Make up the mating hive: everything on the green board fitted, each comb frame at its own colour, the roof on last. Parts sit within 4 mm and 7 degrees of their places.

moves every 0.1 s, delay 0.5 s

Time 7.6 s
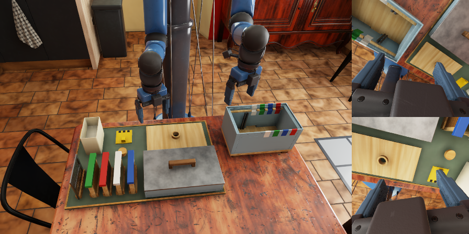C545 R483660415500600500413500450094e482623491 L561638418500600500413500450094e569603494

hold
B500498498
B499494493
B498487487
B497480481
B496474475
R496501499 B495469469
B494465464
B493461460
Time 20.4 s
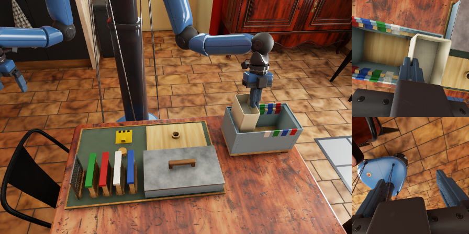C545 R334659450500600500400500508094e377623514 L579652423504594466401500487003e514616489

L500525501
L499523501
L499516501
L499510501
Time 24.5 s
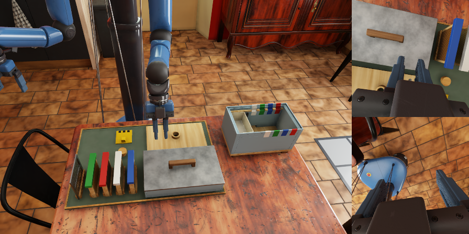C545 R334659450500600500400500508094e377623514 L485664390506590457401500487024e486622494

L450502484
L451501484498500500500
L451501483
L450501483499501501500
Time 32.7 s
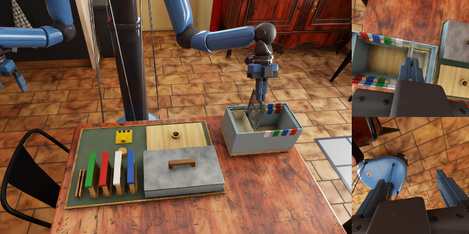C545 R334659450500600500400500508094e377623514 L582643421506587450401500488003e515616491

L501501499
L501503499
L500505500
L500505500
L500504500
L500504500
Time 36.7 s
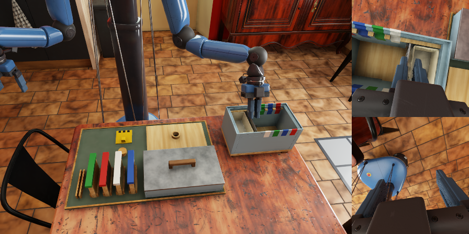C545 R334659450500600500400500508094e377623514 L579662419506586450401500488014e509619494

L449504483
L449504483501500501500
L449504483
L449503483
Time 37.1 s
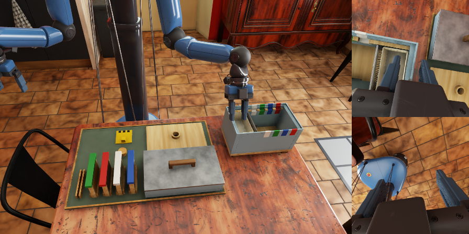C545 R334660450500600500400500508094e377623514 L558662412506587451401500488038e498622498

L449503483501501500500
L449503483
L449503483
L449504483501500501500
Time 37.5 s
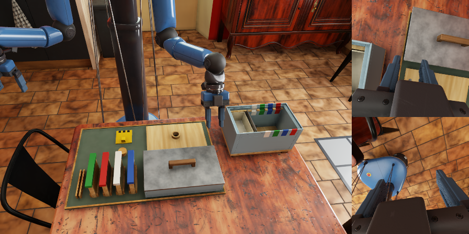C545 R334659450500600500400500508094e377623514 L535664404506588453401500487038e491622501

L449504483
L449503483
L449503483501500501500
L449503483
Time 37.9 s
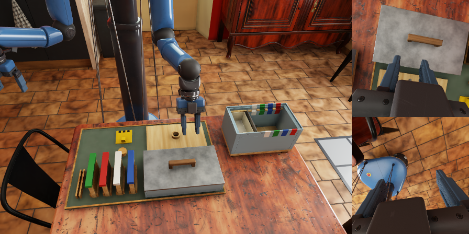C545 R334659450500600500400500508094e377623514 L512665396506588454401501488038e489622500

L449503484501501500500
L449503484501501500500
L449503483
L449503483501500501500
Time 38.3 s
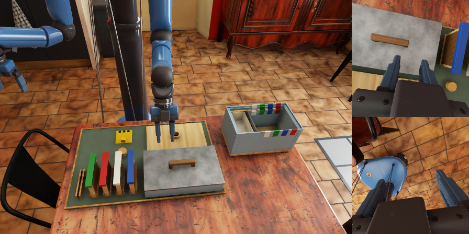C545 R334659450500600500400500508094e377623514 L489667388506589455401500487038e486621493

L451503484
L455504485
L465506489501500500500
L479509494
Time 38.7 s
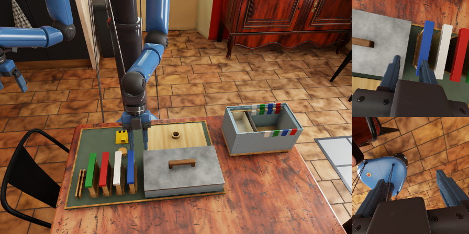C545 R334659450500600500400500508094e377623514 L467669380506590456401500488038e480619482

L490508497
L497503499
hold
hold
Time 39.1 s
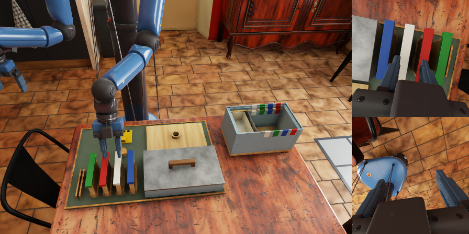C545 R334659450500600500400500508094e377623514 L446671373506590457401500488038e471613471

hold
L501508496
L501516493500501501500
L501517494
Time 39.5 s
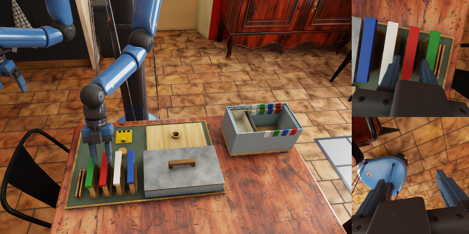C545 R334659450500600500400500508094e377623514 L441673372506590458401500487038e470612470

L501515498
L501508500
L500502500
hold
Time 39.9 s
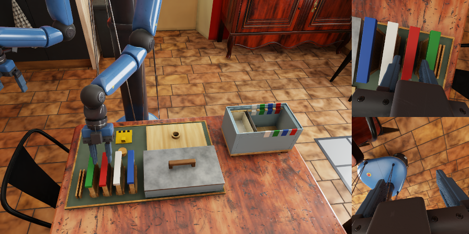C545 R334659450500600500400500508094e377623514 L442676371505590458401500488038e469611468

L500499501500500500462
hold
L500500500
hold
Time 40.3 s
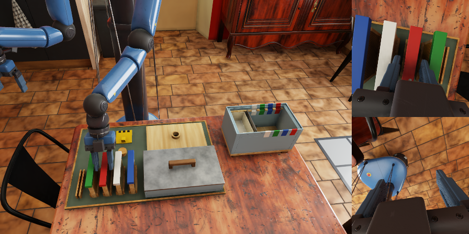C545 R334659450500600500400500508094e377623514 L442681369504591458401499488038e469610466

hold
hold
L500498500
L500490500
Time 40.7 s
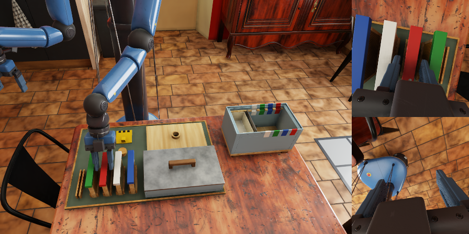C545 R334659450500600500400500508094e377623514 L442681370504591458401499488035e469610466

L500479501
L502464501
L504452502
L510448503
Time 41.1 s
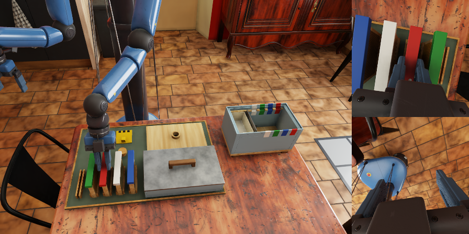C545 R334659450500600500400500508094e377623514 L442681369504591458401499488021e469610466

L517448505
L526454508
L535460511
L543469513
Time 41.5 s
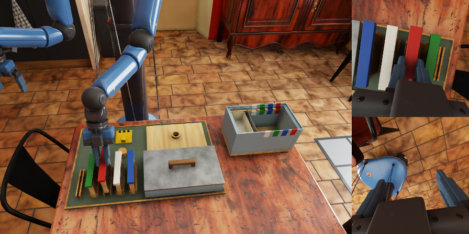C545 R334660450500600500400500508094e377623514 L443669370504590458401499488021e470612469

L549479515
L552487517
L553494517
L553498517
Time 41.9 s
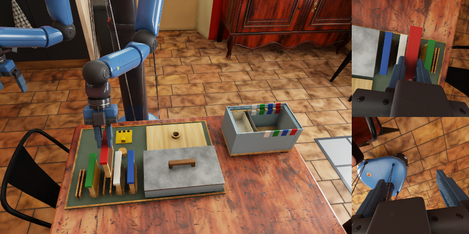C545 R334660450500600500400500508094e377623514 L451648373504590458401499489021e475614472

L553499517
L553500517
L552500517
L552500517
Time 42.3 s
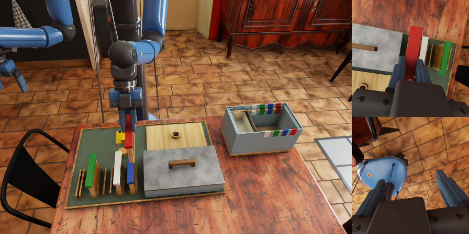C545 R334659450500600500400500508094e377623514 L473639380504590458401499489021e483618479

L553499517
L553500517
L552499516
L552499516
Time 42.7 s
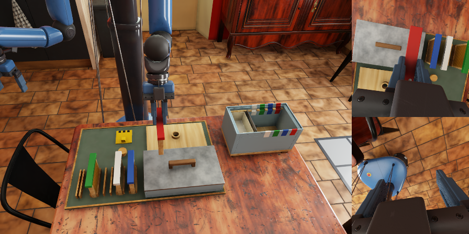C545 R334659450500600500400500508094e377623514 L497639388504591458401499489021e489620486

L553499517
L553500517
L552500517
L552499517500499499500
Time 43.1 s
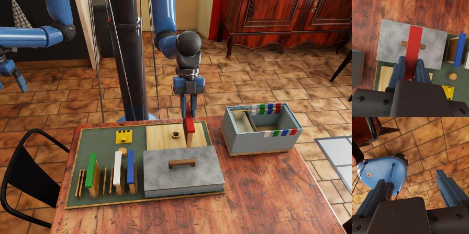C545 R334659450500600500400500508094e377623514 L520639396504591458401499489021e495620489

L552499517
L552499517
L552499517
L552499517
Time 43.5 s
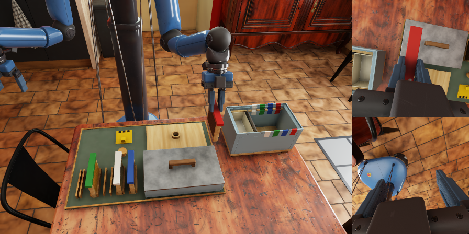C545 R334659450500600500400500508094e377623514 L544639403504591458401499489021e502619488

L553499517
L553499517
L552499517
L551499517
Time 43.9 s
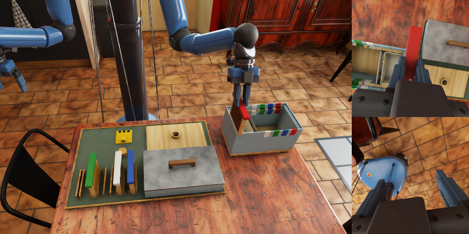C545 R334659450500600500400500508094e377623514 L567639411505590458401499488021e512616486

L550499516
L545501514
L537503512
L525505509
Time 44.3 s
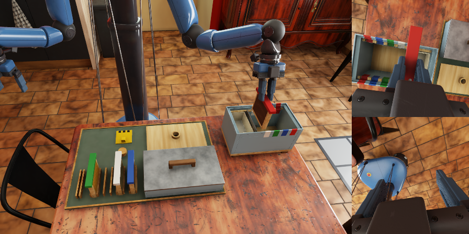C545 R334659450500600500400500508094e377623514 L591639419504590458401499488021e526610485

L514506505
L505504502
hold
hold
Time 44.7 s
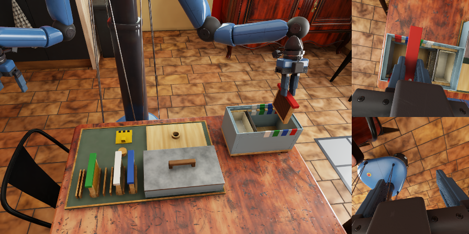C545 R334659450500600500400500508094e377623514 L612639426504590458401499488021e540602485

hold
L500500500
hold
L500500500
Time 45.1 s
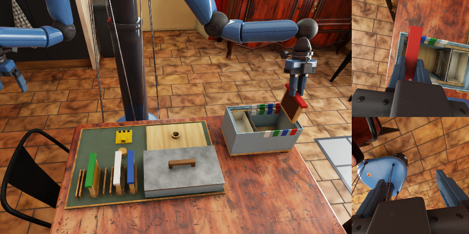C545 R334659450500600500400500508094e377623514 L618642428505590458401500488021e542600485

L499506500
L499515500
L499527500
L500535500
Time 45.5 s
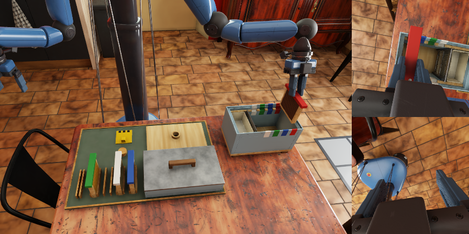C545 R334659450500600500400500508094e377623514 L618642428505590458401500488021e542600485

L500538500
L500537500
L500530500
L500522500
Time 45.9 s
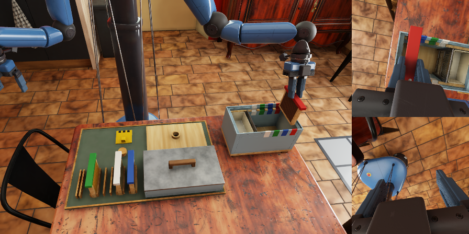C545 R334659450500600500400500508094e377623514 L617647428505590458401500488021e542600485

L500515501
L500510501
L500508501
L501508500
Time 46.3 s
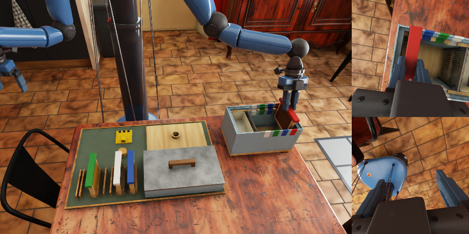C545 R334659450500600500400500508094e377623514 L617664428505590458401499488021e542600485

L501507500
L500505500
L500504501
hold
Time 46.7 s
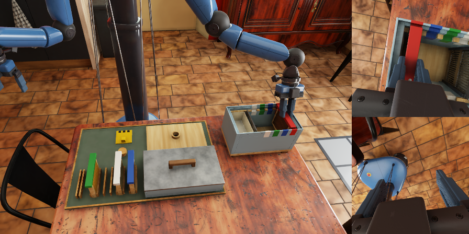C545 R334659450500600500400500508094e377623514 L618670428505590458401500488021e544598484

hold
hold
L499501500500500500510
L499501500500500500504
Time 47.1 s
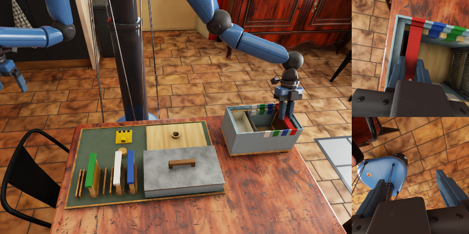C545 R334659450500600500400500508094e377623514 L618673428505590458401500488021e545597484

L499499500
L501491500
L503481499500500500507
L497474498
L489471497
L472479492
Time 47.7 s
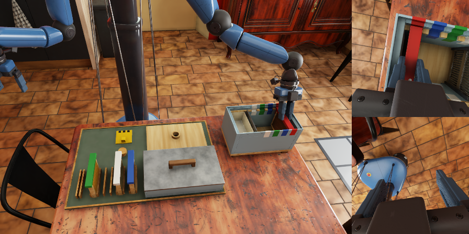C545 R334659450500600500400500508094e376623514 L617673428504590458401499488030e544598484

L457488486
L449495483
L448498482
L447500482
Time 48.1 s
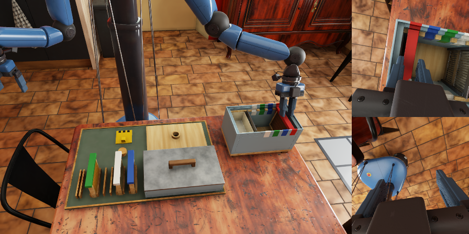C545 R334659450500600500400500508094e377623514 L617665428505590458401500488029e540602485

L448500482
L448500483
L447500483
L447501482
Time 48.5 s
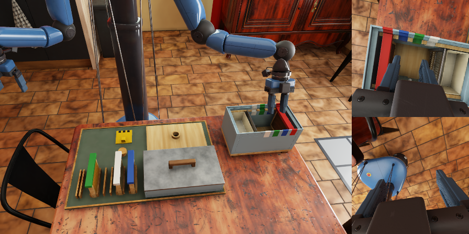C545 R334660450500600500400500508094e377623514 L598660421505591458401500488038e524612487

L447501482
L448502483
L449502482
L448503482
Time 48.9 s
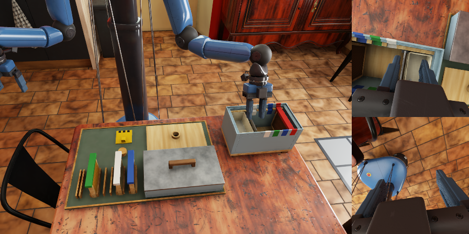C545 R334659450500600500400500508094e377623514 L574660413505591458401500488038e509618489

L448503483
L448503483
L448504483
L448505483
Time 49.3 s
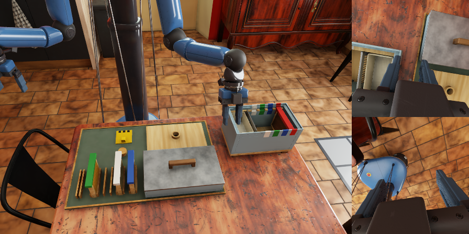C545 R334659450500600500400500508094e377623514 L551660405505591458401500488038e499621492

L449505482
L449505482
L449506483
L448507483
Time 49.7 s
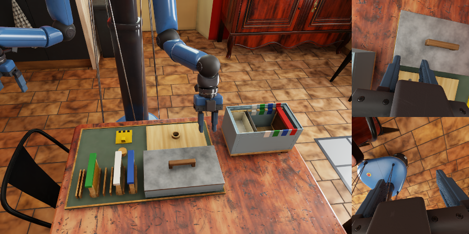C545 R334659450500600500400500508094e377623514 L527662397505591458401500488038e493621494

L448507483
L448507482
L450508483
L454509485500501500500
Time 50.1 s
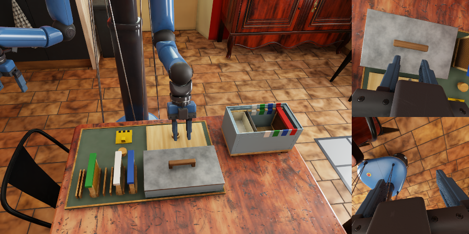C545 R334659450500600500400500508094e377623514 L504664388505590458401500488038e489621491

L459510487
L471510491
L484510495
L494506498
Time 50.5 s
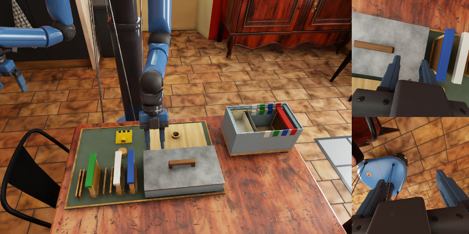C545 R334659450500600500400500508094e377623514 L481668380505590458401500488038e484619483

hold
hold
hold
L500508496
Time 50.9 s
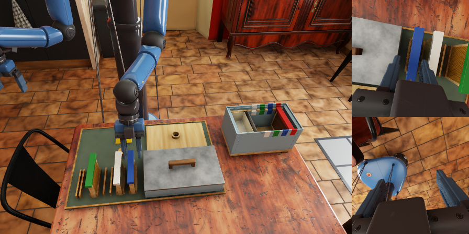C545 R334660450500600500400500508094e377623514 L465672375505591458401500488038e479617477

L501516493
L501517494
L501515498
L500508500
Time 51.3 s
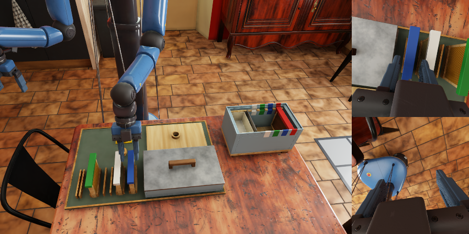C545 R334659450500600500400500508094e377623514 L465673374505590458401500488038e479617477

L500502500
hold
L500499501500500501462
hold
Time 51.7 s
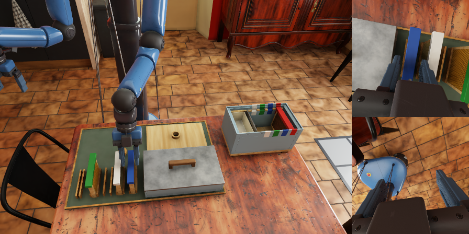C545 R334660450500600500400500508094e377623514 L465680372505591458401500489038e479616474

hold
hold
hold
L500500500
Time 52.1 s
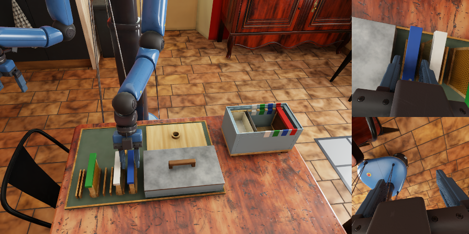C545 R334659450500600500400500508094e377623514 L465681372505590458401500489038e479616474

L500498500
L500490500
L501480500
L505467502
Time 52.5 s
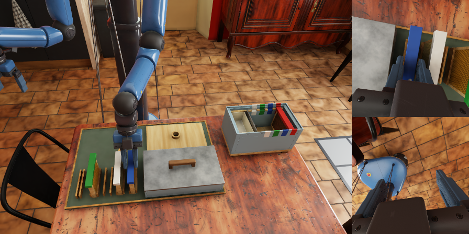C545 R334659450500600500400500508094e377623514 L465681372504591458401499489021e479616474

L512458505
L525460509
L537466513
L545475517
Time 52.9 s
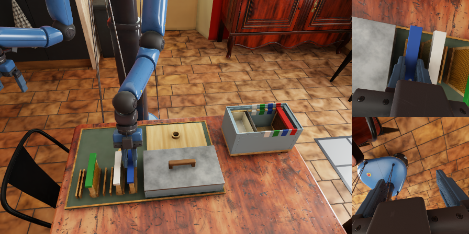C545 R334659450500600500400500508094e377623514 L465678372504591458401499489021e479616475

L548482518
L550485518
L550485518
L549486518500499499500
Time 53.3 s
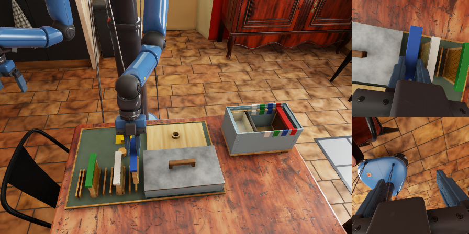C545 R334660450500600500400500508094e377623514 L473661375504590458401499489021e483618480

L550487518
L550487518
L550488519
L551489519
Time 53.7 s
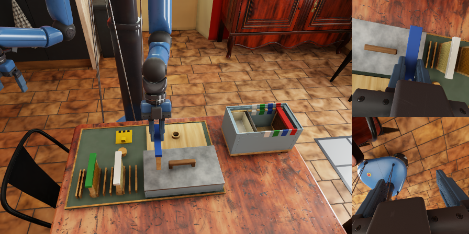C545 R334659450500600500400500508094e377623514 L494653383504590458401499489021e489620486

L550489518
L550489518
L550489518
L551490518
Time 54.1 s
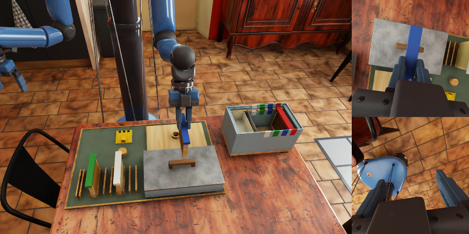C545 R334659450500600500400500508094e377623514 L516647392504590458401499488021e493620489

L550492519
L551492519
L551492519
L551493518
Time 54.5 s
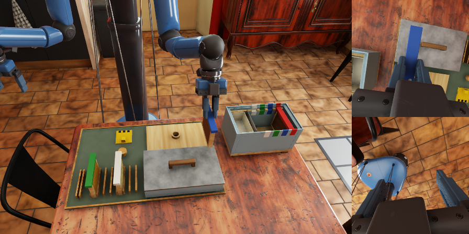C545 R334659450500600500400500508094e377623514 L539642401504590458401499488021e500620489

L550493518
L551494519
L551495519
L550496519
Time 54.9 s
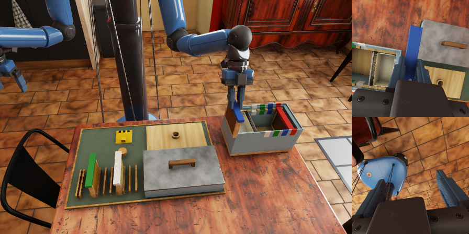C545 R334659450500600500400500508094e377623514 L562639409504590458401499488021e510617487

L549499518
L542505516
L533510513
L520512508
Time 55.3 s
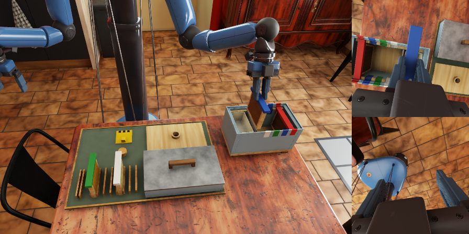C545 R334659450500600500400500508094e377623514 L585636418504590458401499488021e523612485

L509512503
L502508501
hold
hold
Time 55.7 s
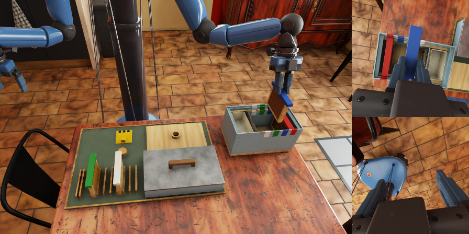C545 R334659450500600500400500508094e377623514 L605637426504590458401499488021e535606485

hold
hold
L500507500
L500515500
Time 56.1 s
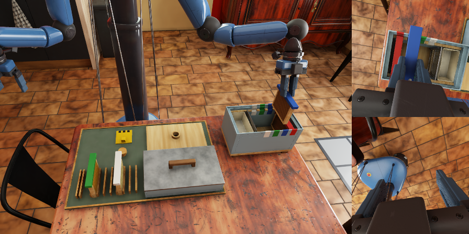C545 R334659450500600500400500508094e377623514 L609642427505591458401500488021e535605486

L499526501
L499535501
L500538500
L500536500
